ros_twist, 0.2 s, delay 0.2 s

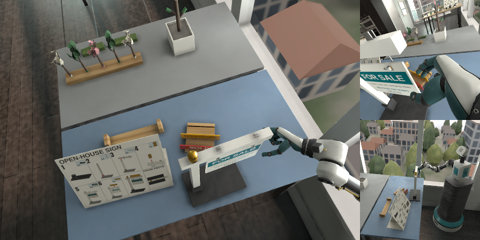R 569 -301 1034, 48 69 -54, 85 -52 9, 45, tips 15 16 124, 24 76 126, 6 75 125, -10 40 65, -21 39 58. Base. Camera 506 89 1891, 38 -28 -88, -73 -68 -9

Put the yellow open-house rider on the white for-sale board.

twist: {linear: {x: 0.048, y: -0.069, z: -0.072}, angular: {x: -0.77, y: -0.25, z: 0.46}}
gripper: {position: 0.048}
thumb: {thumb_x: 0.000, thumb_y: 0.000, thumb_z: 0.000}
index: {index_x: 0.000, index_y: 0.000, index_z: 0.000}
middle: {middle_x: 0.000, middle_y: 0.000, middle_z: 0.000}
ring: {ring_x: 0.000, ring_y: 0.000, ring_z: 0.000}
little: {little_x: 0.000, little_y: 0.000, little_z: 0.000}
cmd_vel: {linear: {x: 0.000, y: -0.001}, angular: {z: 0.00}}
